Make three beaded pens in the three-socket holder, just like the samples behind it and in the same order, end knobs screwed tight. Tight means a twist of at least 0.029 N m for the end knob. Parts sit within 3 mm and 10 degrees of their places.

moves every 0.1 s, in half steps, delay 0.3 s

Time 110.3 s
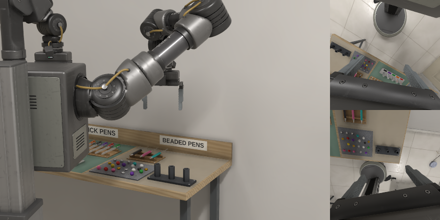C512 R498594681500600500599500484110e533514631 L410576667500600500401500515110e348497679

hold
B500500497
B501500489
B501500476
R502500498 B501500464
B502500453
B503500444
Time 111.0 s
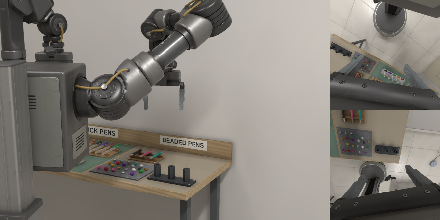C512 R499594679500600500598500482110e533514629 L411576667500600500401500517110e349497680

R502500498 L502500498 B503500436
B503500430
B503500424
B503500420
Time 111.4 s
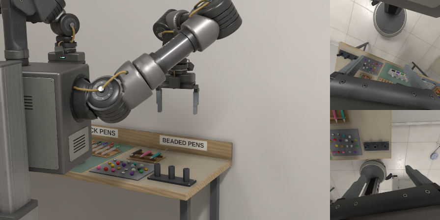C512 R513594661500600500594500466110e539514605 L425576664500600500406500533110e366497688

B503500421
B504500421
B504500423
B503500425
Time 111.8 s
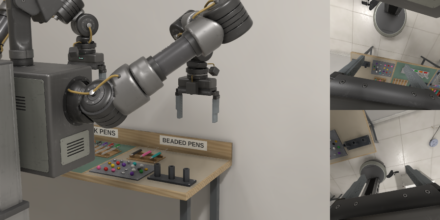C512 R527594633500600500584500445110e539514573 L442576656500600500416500554110e390497693

B503500432
B503500439
B502500448
B502500458
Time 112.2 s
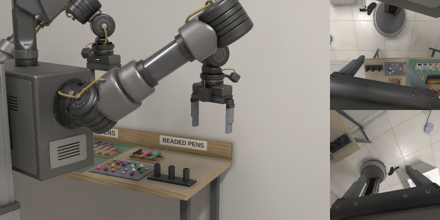C512 R534594608500600500572500430110e535514550 L454576647500600500428500569110e408497694

B502500468
B501500480
R500500504
L498500502
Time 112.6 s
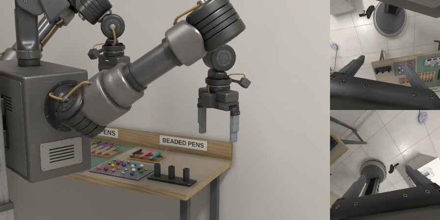C512 R535594588500600500561500421110e527514529 L462576639500600500439500579110e424497691

R498498504
hold
hold
hold
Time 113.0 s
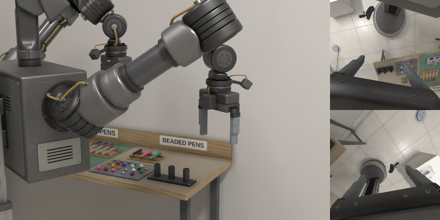C512 R535594586500600500559500419110e525514525 L463576638500600500441500581110e428497691

L500510516500484500460
L502522538500466500460
L503536562502446500460e492516542
L505546576502434500460e484514544
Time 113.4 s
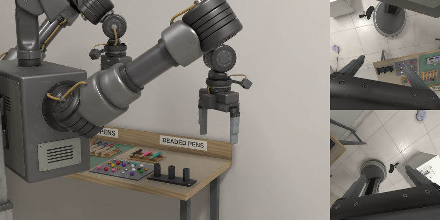C512 R535594586500600500559500419110e525514526 L463576638500600500440500580110e428497691

L505550584502426500460e484522552
L505552586502422498460e489534560
L505552586502422498460
L505552586502422500500
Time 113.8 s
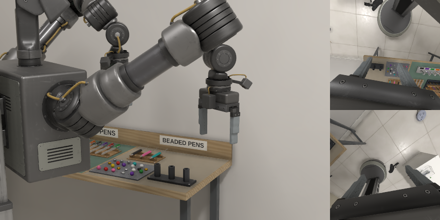C512 R535594586500600500559500419110e525514526 L464584650500600501414499552070e427500698

L505552586502422500500e486530546
L505552584504422500500e480520538
L503550584504424500500e482524538
L503550584502422500500e486538544
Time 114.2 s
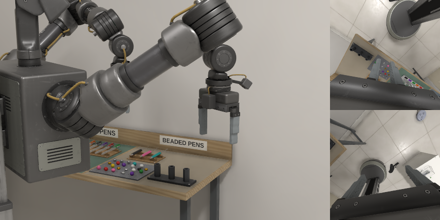C512 R535594586500600500559500419110e525514526 L465594667499600502400499500025e425508710

L505552588502422502500
L505554590502422504500
L503554592502422504500
L503554590502422504500
